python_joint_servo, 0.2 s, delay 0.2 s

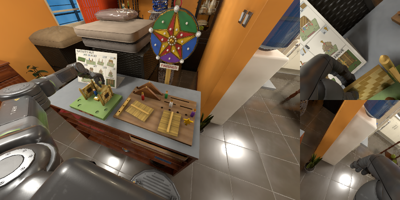R joints 7 117 23 108 -76 77 -143, 382 -396 462, 0 0 -100, 98 -17 0, 96, tips 15 -12 123, 21 106 124, 4 106 125, -13 107 122, -28 104 102. L joints 74 67 -82 50 106 -45 -28, 534 611 109, 0 1 -100, -100 4 0, 3, tips 15 -36 125, 23 -55 125, 8 -54 126, -10 -43 56, -22 -42 51. Torso joints 338. Base. Head 20 46. Camera 73 28 610, 64 24 -73, 34 -94 0
right.servo_j([0.124, 2.043, 0.409, 1.880, -1.323, 1.346, -2.500])
right.gripper.move(0.096)
right.move_thumb(0.015, -0.012, 0.123)
right.move_index(0.021, 0.106, 0.124)
right.move_middle(0.004, 0.106, 0.125)
right.move_ring(-0.013, 0.107, 0.122)
right.move_little(-0.028, 0.104, 0.102)
left.servo_j([1.285, 1.176, -1.434, 0.876, 1.853, -0.791, -0.493])
left.gripper.move(0.003)
left.move_thumb(0.015, -0.036, 0.125)
left.move_index(0.023, -0.055, 0.125)
left.move_middle(0.008, -0.054, 0.126)
left.move_ring(-0.010, -0.043, 0.056)
left.move_little(-0.022, -0.042, 0.051)
torso.move(0.338)
base.move(0.000, 0.000, 0.000)
head.move(0.349, 0.804)

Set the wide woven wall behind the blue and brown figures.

left.servo_j([1.282, 1.178, -1.434, 0.878, 1.854, -0.788, -0.493])
left.gripper.move(0.004)
left.move_thumb(0.015, -0.035, 0.125)
left.move_index(0.024, -0.056, 0.125)
left.move_middle(0.008, -0.055, 0.126)
left.move_ring(-0.011, -0.043, 0.055)
head.move(0.348, 0.803)
